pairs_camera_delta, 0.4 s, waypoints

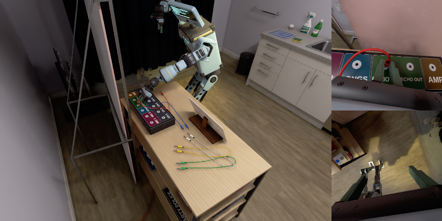R -61 -859 2058, 0 75 66, -24 -64 73, 110. L -219 -75 1567, -64 72 27, -37 -61 70, 13. Base. Camera 1086, 0 -75 -66

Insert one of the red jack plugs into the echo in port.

R: position x=-2 y=+1 z=-1 rotation rx=+0.1 ry=+0.1 rz=-0.1 | L: position x=+1 y=+16 z=+16 rotation rx=+0.4 ry=+0.7 rz=-0.6 grip=-13 | base forward=+0 left=+0 turn_left=+0.0
